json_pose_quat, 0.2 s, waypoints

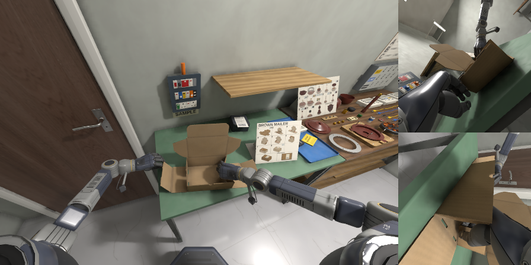R 509 -135 23, 73 -1 -68, -1 100 -2, 0, tips 14 42 124, 21 56 126, 4 53 124, -12 51 120, -28 53 109. L 524 203 36, 37 -56 -74, -8 77 -63, 6, tips 14 -36 124, 22 -58 127, 3 -57 126, -12 -55 122, -28 -57 109. Base. Head 0 43. Camera 116 1 668, 73 0 -68, 0 -100 0
{"right": {"position": [0.509, -0.135, 0.023], "rotation": [0.398, -0.011, 0.917, -0.008], "gripper": 0.000, "thumb": [0.014, 0.042, 0.124], "index": [0.021, 0.056, 0.126], "middle": [0.004, 0.053, 0.124], "ring": [-0.012, 0.051, 0.120], "little": [-0.028, 0.053, 0.109]}, "left": {"position": [0.524, 0.203, 0.036], "rotation": [0.163, -0.101, 0.927, -0.322], "gripper": 0.006, "thumb": [0.014, -0.036, 0.124], "index": [0.022, -0.058, 0.127], "middle": [0.003, -0.057, 0.126], "ring": [-0.012, -0.055, 0.122], "little": [-0.028, -0.057, 0.109]}, "base": [0.000, 0.000, 0.000], "head": [-0.001, 0.749]}

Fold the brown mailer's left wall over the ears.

{"right": {"position": [0.510, -0.138, 0.018], "rotation": [0.401, -0.011, 0.916, -0.010], "thumb": [0.018, 0.068, 0.112], "index": [0.020, 0.039, 0.119], "middle": [0.005, 0.044, 0.120], "ring": [-0.011, 0.049, 0.119], "little": [-0.027, 0.052, 0.109]}, "left": {"rotation": [0.163, -0.100, 0.928, -0.319], "gripper": 0.004, "thumb": [0.014, -0.037, 0.124], "index": [0.021, -0.056, 0.126], "middle": [0.004, -0.058, 0.127], "ring": [-0.013, -0.056, 0.122]}}
